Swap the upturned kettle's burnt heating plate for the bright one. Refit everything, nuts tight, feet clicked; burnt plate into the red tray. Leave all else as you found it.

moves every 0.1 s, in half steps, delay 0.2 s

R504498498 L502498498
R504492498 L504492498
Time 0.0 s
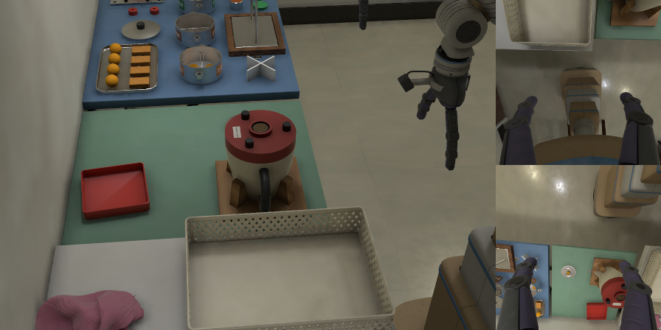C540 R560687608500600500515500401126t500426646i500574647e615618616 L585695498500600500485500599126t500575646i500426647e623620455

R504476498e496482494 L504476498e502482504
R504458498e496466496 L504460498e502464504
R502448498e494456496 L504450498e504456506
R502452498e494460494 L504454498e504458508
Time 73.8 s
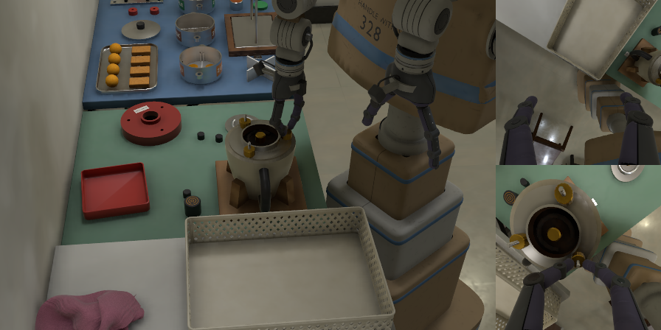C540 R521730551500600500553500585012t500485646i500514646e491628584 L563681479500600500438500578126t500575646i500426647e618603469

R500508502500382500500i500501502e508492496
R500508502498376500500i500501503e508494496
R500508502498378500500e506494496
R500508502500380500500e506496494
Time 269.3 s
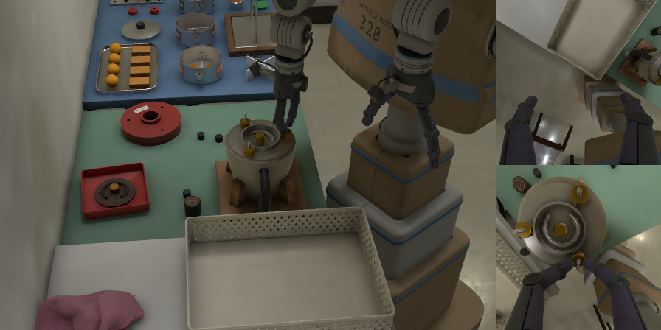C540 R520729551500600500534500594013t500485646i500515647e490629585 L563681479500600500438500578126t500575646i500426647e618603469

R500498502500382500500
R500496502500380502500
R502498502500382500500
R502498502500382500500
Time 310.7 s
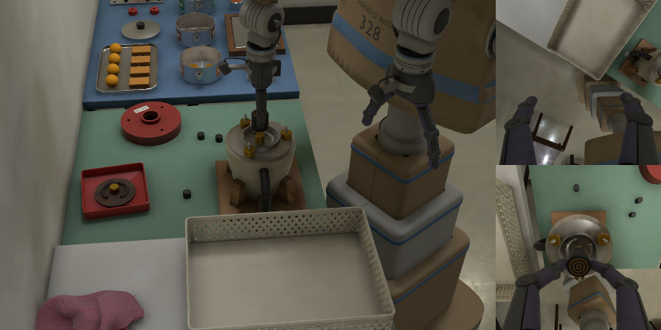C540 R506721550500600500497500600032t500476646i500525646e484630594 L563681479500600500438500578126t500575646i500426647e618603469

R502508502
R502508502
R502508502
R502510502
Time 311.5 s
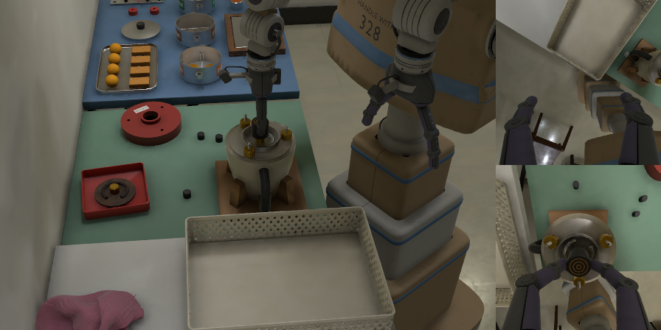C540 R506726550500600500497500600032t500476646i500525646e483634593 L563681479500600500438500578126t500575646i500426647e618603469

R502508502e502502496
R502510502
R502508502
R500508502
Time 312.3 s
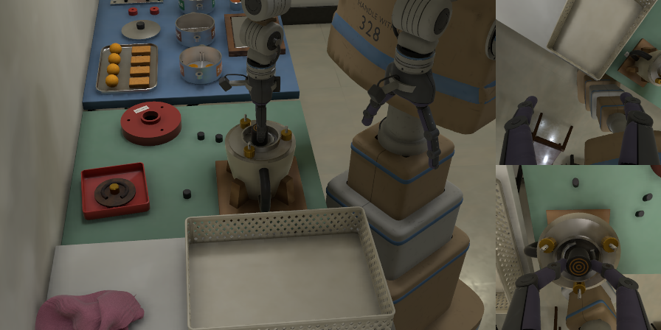C540 R506730550500600500497500600032t500476646i500525646e483636592 L563681479500600500437500578126t500575646i500426647e618603469

Rt500506498i500491498
R502498502t500499500i500500501
R500496502t500497500i500502500
R500492502t500496500i500504500
R502472502t500488500i500512500
R498450506t500477500i500523500
R475448525t500478500i500521500
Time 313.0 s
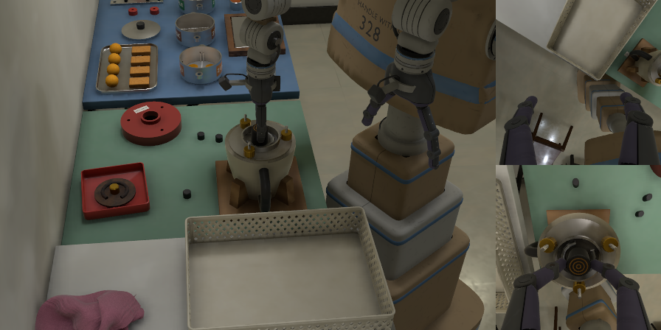C540 R506730550500600500497500600037t500473646i500527647e483636592 L563681479500600500438500578126t500575646i500426647e618603469

R451458548500498500500
R435476563
R426490568
R424498568500498500500e482502579
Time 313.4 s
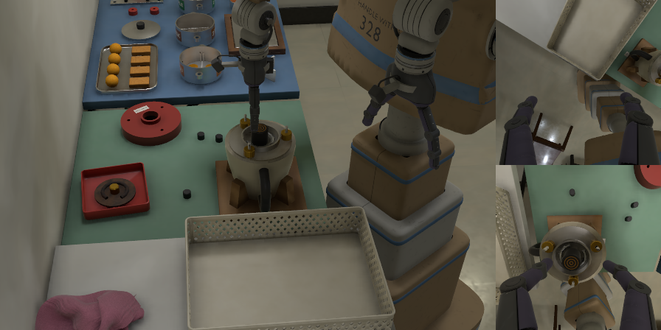C540 R500720555500600500496500600082t500450646i500548647e481630601 L564681478500600500438500578126t500575646i500426647e618603469

R426502568i500501500
R426508570
R430518567502498502500
R431532565
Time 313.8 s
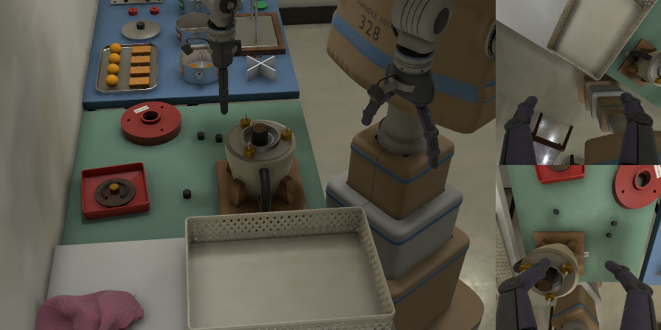C540 R486720568500600499495501600085t500449646i500550647e477630620 L563681479500600500437500578126t500575646i500426647e618603469

R433544561
R437550557500498502500
R441552555
R439554557500498502500
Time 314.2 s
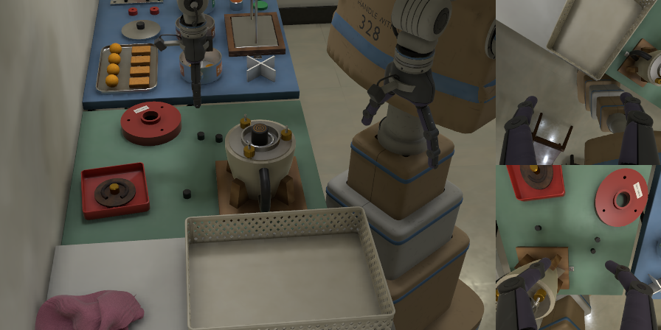C540 R468727584500600500494500600086t500448646i500551647e475637633 L563681479500600500438500578126t500575646i500426647e618603469

R439554557
R439552555500498502500e497544520
R439554557e495548514
R439554557e496550508
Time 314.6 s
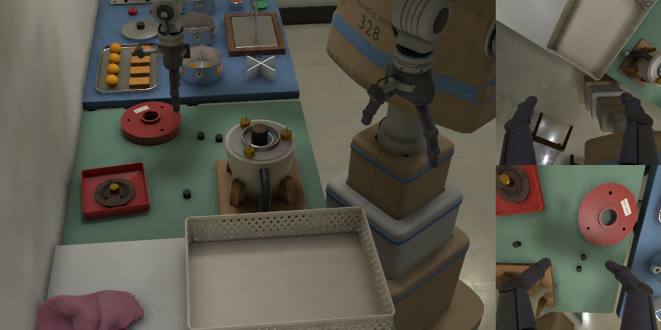C540 R454739596501600500493500600086t500448646i500551647e474645640 L563681479500600500438500578126t500575646i500426647e618603469

R441550553500498502500e494540496
R454542544e499536490
R466526530e497522488
R485512515
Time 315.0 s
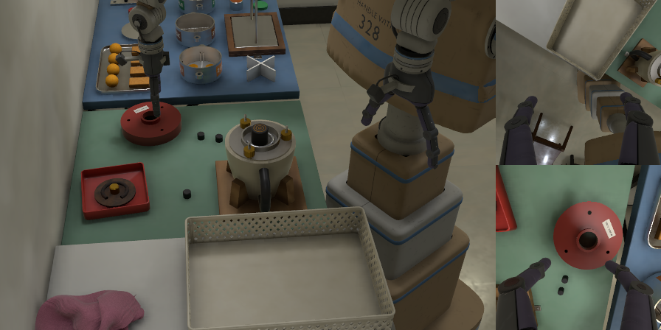C540 R442750607501600500492500600086t500448646i500551647e473655642 L563681479500600500438500578126t500575646i500426647e618603469

hold
hold
hold
hold
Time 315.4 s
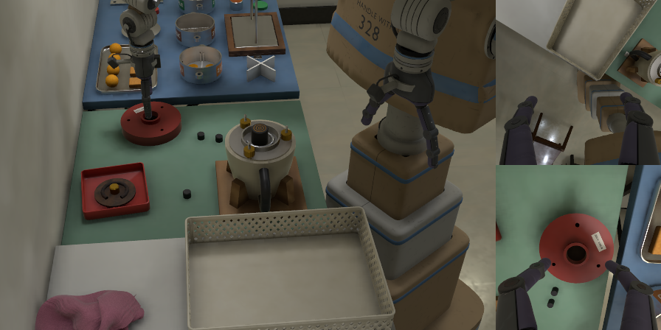C540 R435756613500600500491500600086t500448646i500551647e473658641 L563681479500600500438500578126t500575646i500426647e618603469

hold
R504496498
R504496496
hold
hold
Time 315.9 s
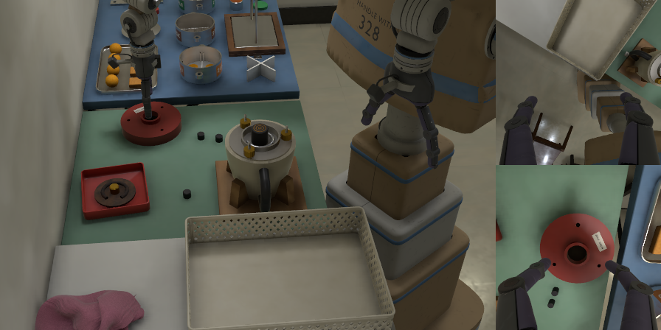C540 R435756612500600500492500600086t500448646i500551647e473657641 L563681479500600500438500578126t500575646i500426647e618603469

R504496500
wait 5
R504514498t500512500i500488500
R504532498
R502534498t500511500i500488500
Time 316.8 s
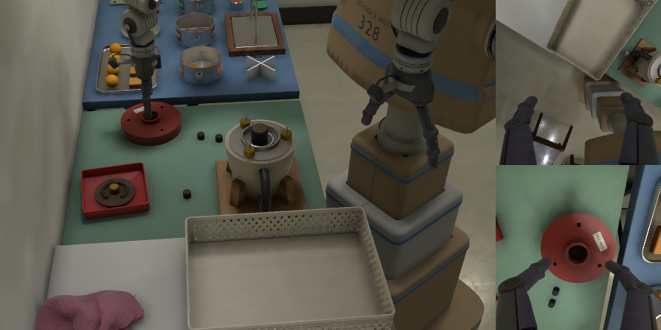C540 R436756612500600500491500600086t500448646i500551647e473657641 L563681479500600500438500578126t500575646i500426647e618603469

R502528498i500488500
R502520500t500504500i500488500
R504514500t500510500i500495500
Rt500505500i500495500
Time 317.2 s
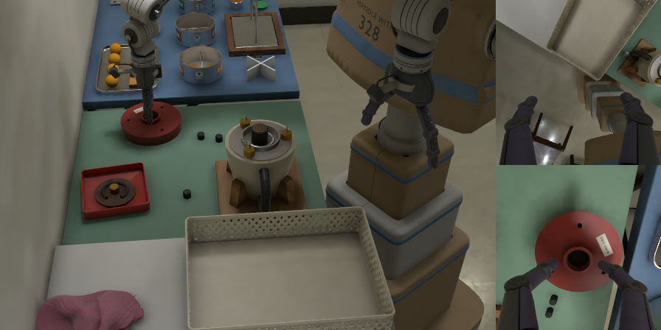C540 R435763612500600500492500600060t500461646i500537647e473662638 L563681479500600500438500578126t500575646i500426647e618603469

Rt500505500i500501500
R502498500t500503499i500492498
Rt500509498i500484496
Rt500513497i500477494
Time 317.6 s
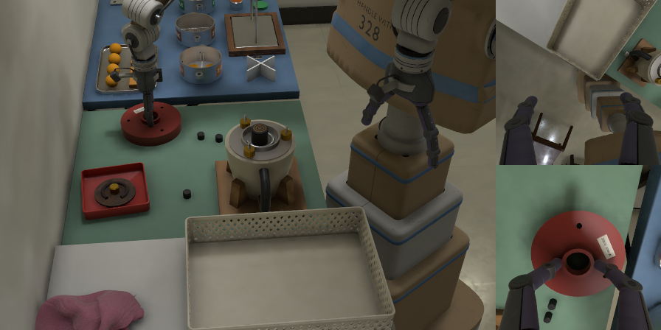C540 R436765612500600500491500600049t500467646i500532647e473663637 L563681479500600500438500578126t500575646i500426647e618603469

R504494500i500479495
R504470500t500514497
R504442498
R514418491500496500500
R527406481500488500500
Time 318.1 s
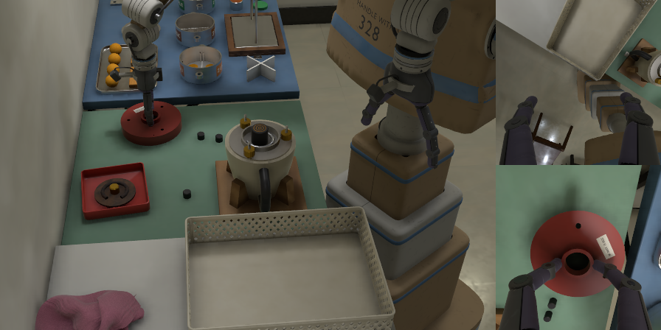C540 R436765612500600500491500600045t500467646i500529646e473662638 L563681479500600500438500578126t500575646i500426647e618603469

R544412464500480500500
R559426451502474500500
R567430443502470498500
R567432443500470498500
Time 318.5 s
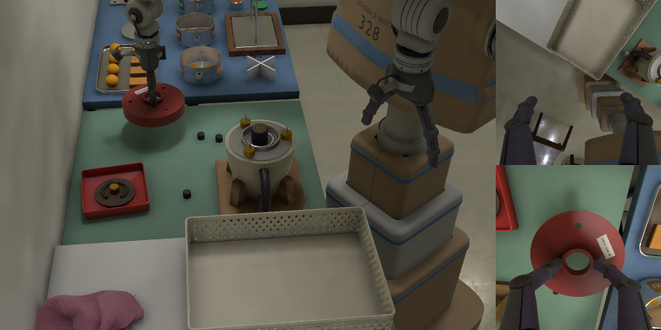C540 R441746607499600499483501599045t500467646i500529646e474652644 L563681479500600500437500578126t500575646i500426647e618603469

R567432443500470498500e501454474
R567434443500470498500e504442464
R569434443500470498500e506442458
R569432441500470498500e508444454
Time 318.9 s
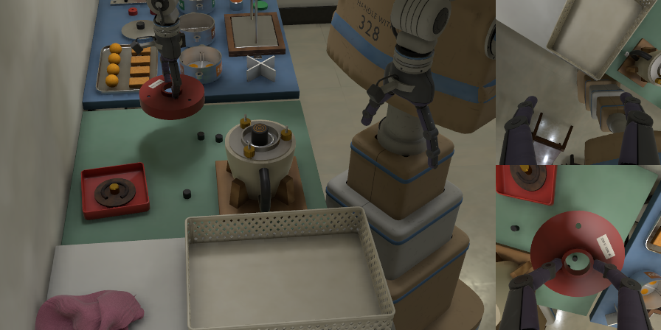C540 R455731595499600500461500592045t500467646i500529646e475644642 L563681479500600500437501578126t500575646i500426647e618603469

R569440441500470498500e511448448
R575446438500468498500e517442441
R577460436500468498500e517452435
R580472432500468498500
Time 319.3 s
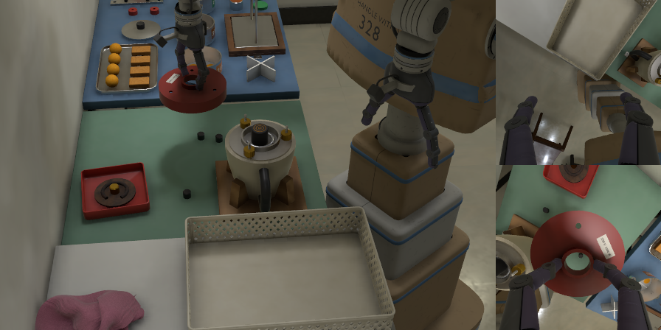C540 R467719584499600500444500583045t500467646i500529646e477632633 L563681479500600500438501578126t500575646i500426647e618603469

R584484428500468498500
R584494430500470500500
R584498428500470500500
R582498432500470498500
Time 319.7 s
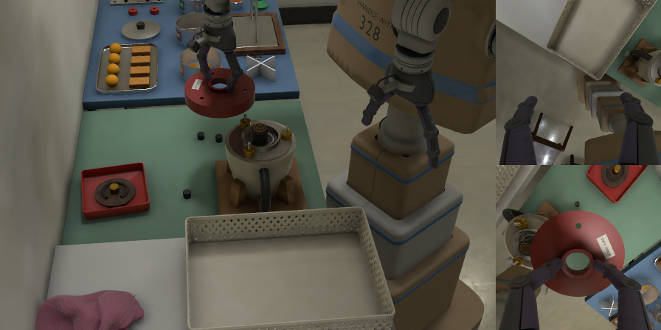C540 R483712570499600500426499567045t500467646i500529646e480623619 L563681479500600500438500578126t500575646i500426647e618603469

R567502445498474498500
R552508457498480498500
R529518475498490500500
R514522491e503510480
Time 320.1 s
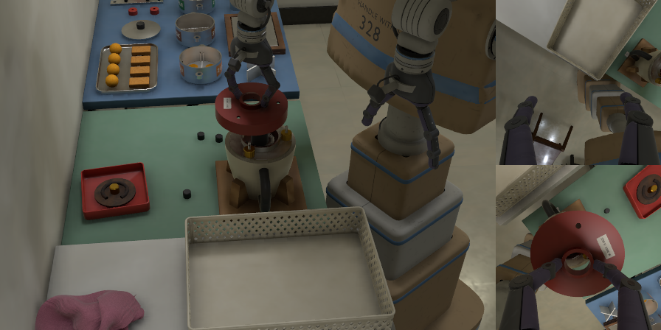C540 R501712555499600501413499549045t500467646i500529646e485622601 L563681479500600500438500578126t500575646i500426647e618603469

R506516500
hold
hold
hold
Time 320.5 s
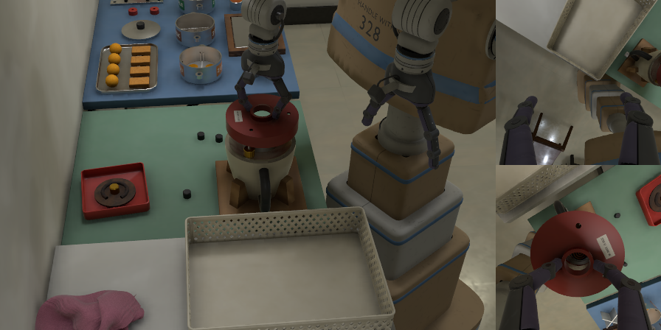C540 R507717550499600500410499543045t500467646i500529646e487624595 L563681479500600500438500578126t500575646i500426647e618603469

hold
hold
R498498506
hold
hold
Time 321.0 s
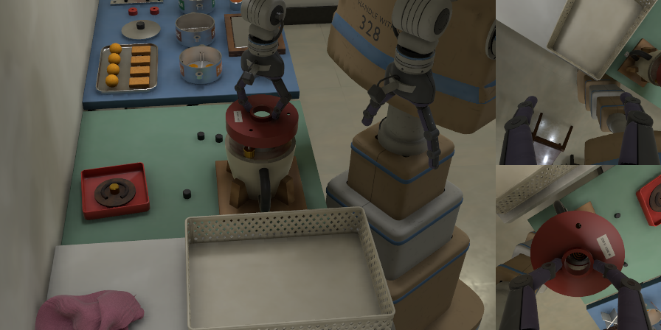C540 R506717550500600500410500543045t500467646i500529646e487624595 L563681479500600500438500578126t500575646i500426647e618603469

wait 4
R500498502500500498500
R500502504
R498504504500502498500
R500506502
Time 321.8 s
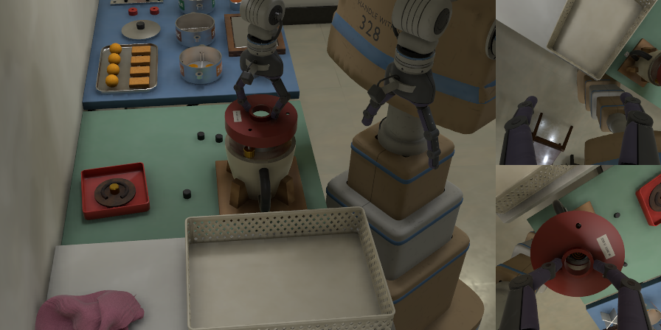C540 R506717550500600500410500543045t500467646i500529646e486624596 L563681479500600500438500578126t500575646i500426647e618603469

R502508502
R502510502
R502508500
R502508500
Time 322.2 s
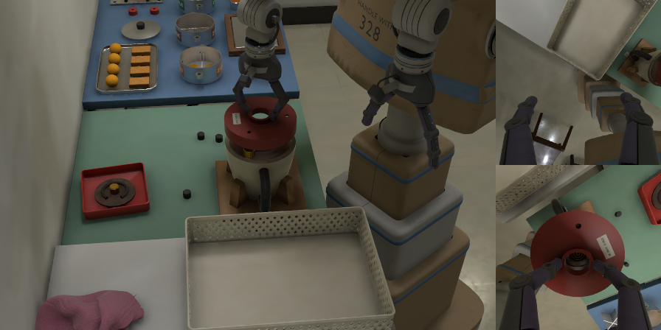C540 R506719551501600500410501544045t500467646i500529646e486626596 L563681479500600500438500578126t500575646i500426647e618603469

R502508502
R502508504
R500508502
R500508502
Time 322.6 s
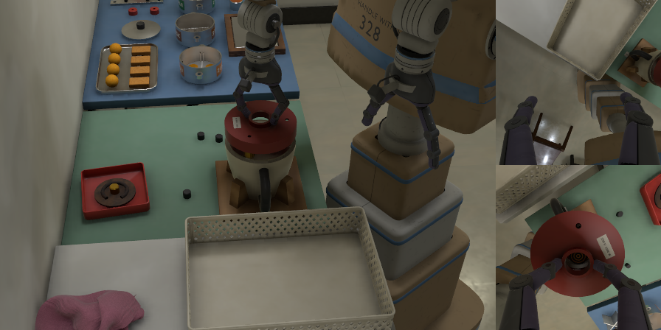C540 R506722550501600500410501544045t500467646i500529646e485627595 L563681479500600500438500578126t500575646i500426647e618603469

R502508502
R502510502
R502510502
R502508502
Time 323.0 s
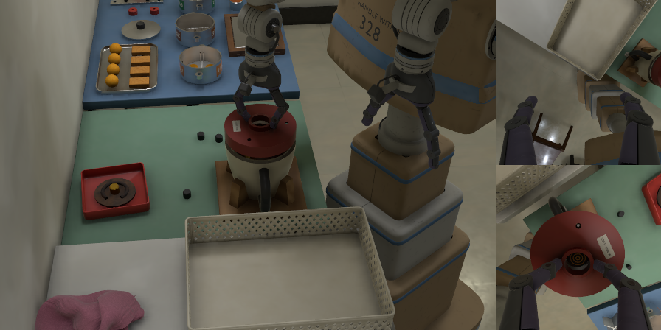C540 R506724551501600500410501544045t500467646i500529646e485629594 L563681479500600500438500578126t500575646i500426647e618603469

R502508502
R500508502
R500508502
R502504502
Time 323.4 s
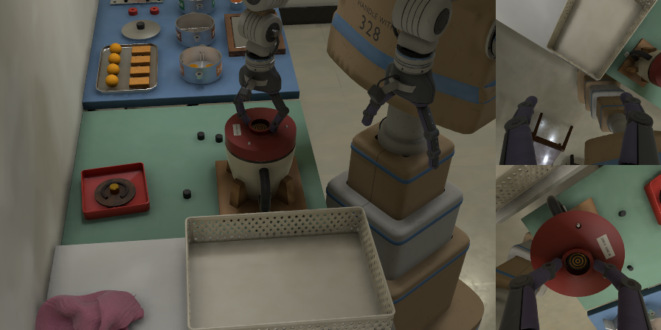C540 R506727551501600500410501544045t500467646i500529646e484631593 L563681479500600500438500578126t500575646i500426647e618603469

hold
hold
Rt500513497i500482495
Rt500506499i500492498
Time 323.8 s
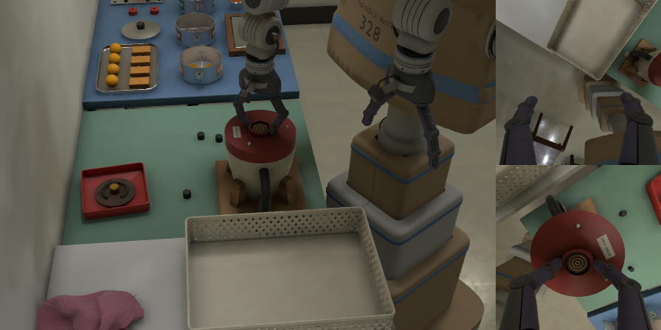C540 R506728551501600500410501544045t500467646i500529646e484631593 L563681479500600500438500578126t500575646i500426647e618603469

R502496502t500499500i500501500
R500492502t500497500i500503500
R498472506t500495500i500504500
R493452514t500493500i500508500
R474458539500506500500t500496500i500507500
R455474566500514500500t500499500
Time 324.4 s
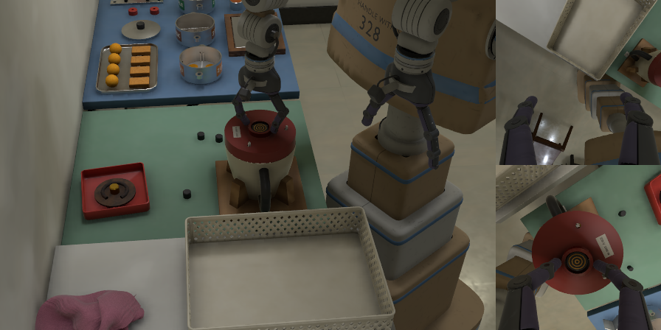C540 R505727551501600500410501544050t500465646i500532646e484630594 L563681479500600500438500578126t500575646i500426647e618603469

R442486581500518500500i500502500e477494587
R440496583502518500500
R442506583502518500500
R444516579500518502500
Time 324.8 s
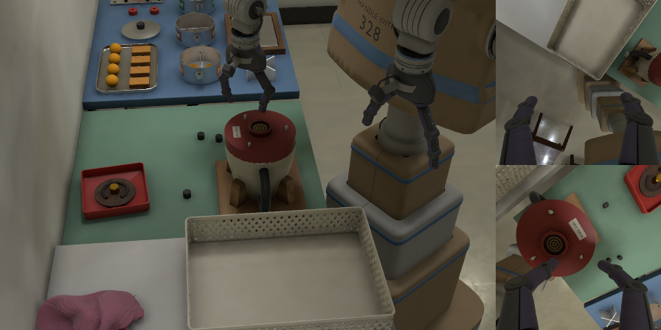C540 R496719563501600499414501551061t500460646i500539646e480626610 L563681479500600500438500578126t500575646i500426647e618603469

R450536574502518502500
R457556564502518500500
R463570550500518500500
R468580544500516502500
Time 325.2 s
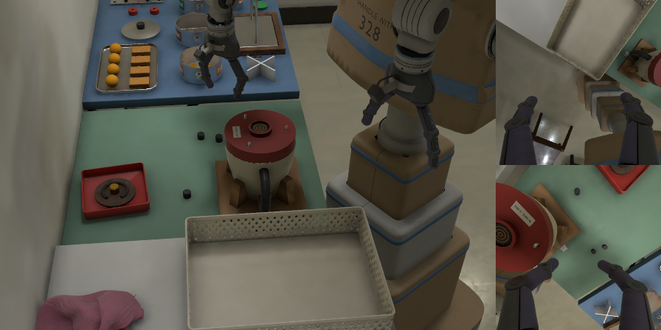C540 R484724580501600500422501563061t500461646i500539646e476632629 L563681479500600500437500578126t500575646i500426647e618603469

R470584542500516504500e489568527
R472584541500518502500e493576528
R472584543500518502500e496574532
R474580541500516502500e501566526 Le494500500
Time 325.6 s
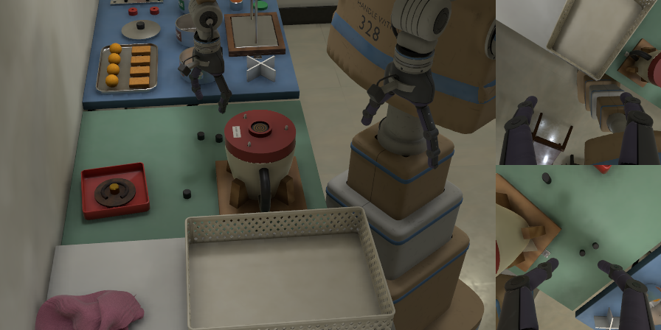C540 R476741590501600500430501572061t500461646i500539646e474644637 L563681479500600500437500578126t500575646i500426647e618603469

R478564533500514502500
R485544523500510502500
R493522512
hold
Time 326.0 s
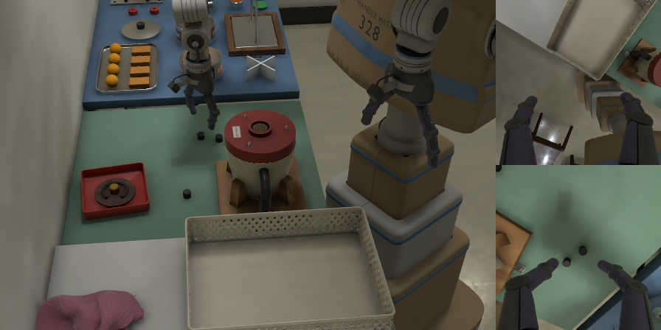C540 R470759599501600500440500580061t500461646i500539646e474658642 L563681479500600500438500578126t500575646i500426647e618603469

hold
hold
hold
R502496500
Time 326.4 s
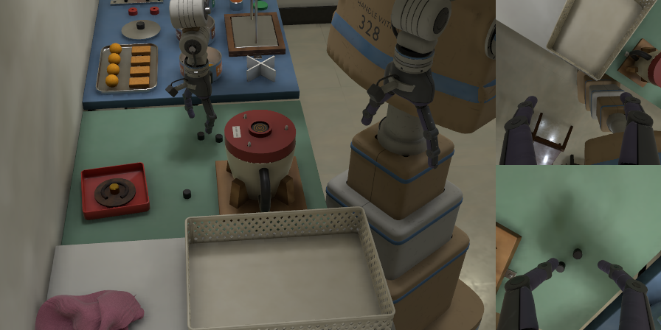C540 R469762600500600500441500581061t500461646i500539646e474660643 L563681479500600500438500578126t500575646i500426647e618603469

R502496498
R504496496
hold
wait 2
R502496500
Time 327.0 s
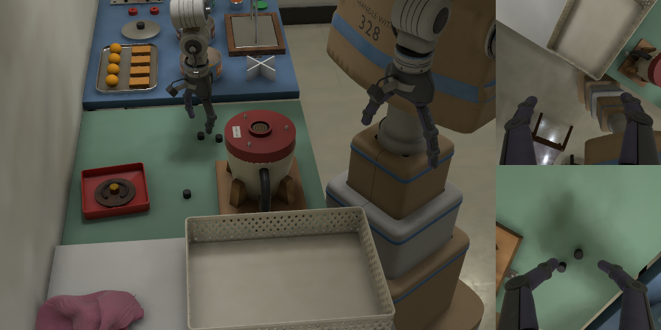C540 R469762600500600500442500581061t500461646i500539646e474660643 L563681479500600500438500578126t500575646i500426647e618603469

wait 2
R502514500t500505500i500495500
R504532502
R504534502t500505500i500495500
R502526500t500505500i500495500
R502520500t500505500i500495500
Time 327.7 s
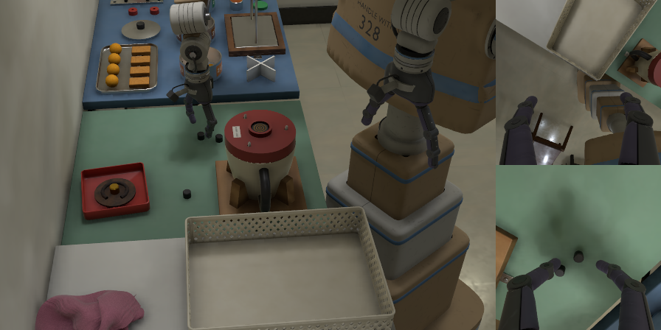C540 R469767600500600500442500581053t500465646i500535646e474662642 L563681479500600500438500578126t500575646i500426647e618603469

R502514498t500505500i500495500
R504506500t500505500i500495500
R502500500t500505500i500495500
Rt500506500i500495500
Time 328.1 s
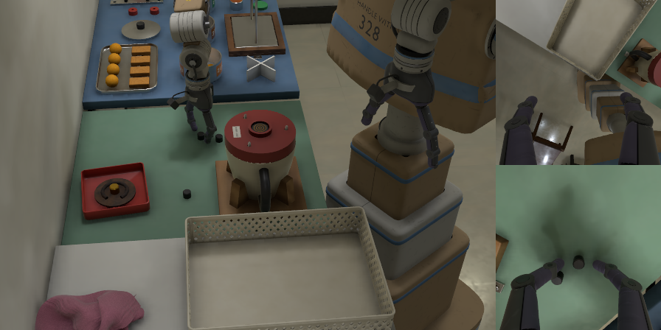C540 R469771600500600500441500581044t500470646i500530647e473665640 L563681479500600500438500578126t500575646i500426647e618603469

Rt500505500i500495500
Rt500505500i500495500
Rt500505500i500495500
R502498500t500505500i500495500
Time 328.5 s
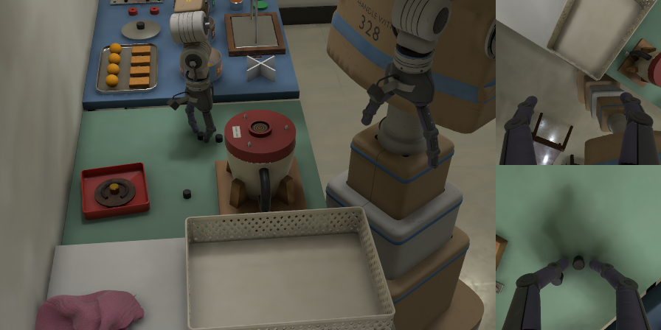C540 R469772600500600500441500581030t500477646i500524647e473665640 L563681479500600500438500578126t500575646i500426647e618603469

Rt500505500i500495500
Rt500505500i500495500
Rt500505500i500495500
Rt500503500i500498500
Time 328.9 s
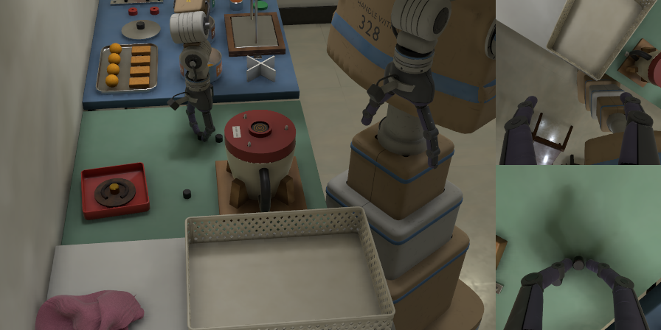C540 R469772600500600500441500581019t500483646i500519647e473665640 L563681479500600500438500578126t500575646i500426647e618603469

Rt500505498i500493497
Rt500509496i500485494
R502494500t500513494i500480491
R502470500i500481492
R504442498t500513494i500481492
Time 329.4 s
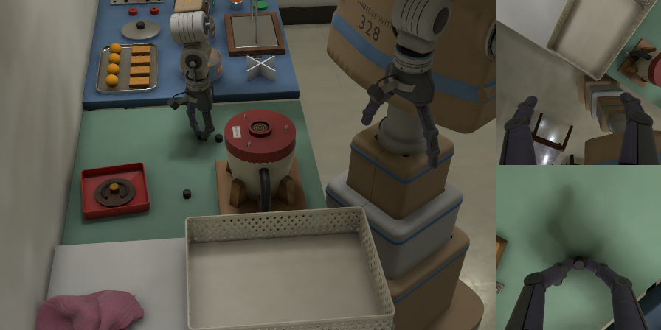C540 R469772600500600500441500581014t500486646i500517646e473665640 L563681479500600500438500578126t500575646i500426647e618603469

R509418490
R513406481
R522406461
R529412445e492450458
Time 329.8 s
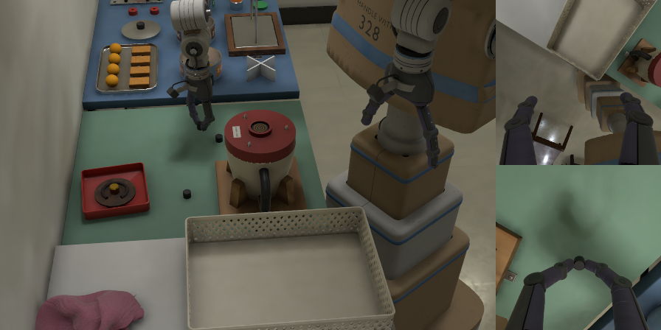C540 R469761599500600500442500581013t500486646i500516646e474660643 L563681479500600500438500578126t500575646i500426647e618603469

R533414438
R533414438e499440440
R533416440e503436444
R533418438e511430438
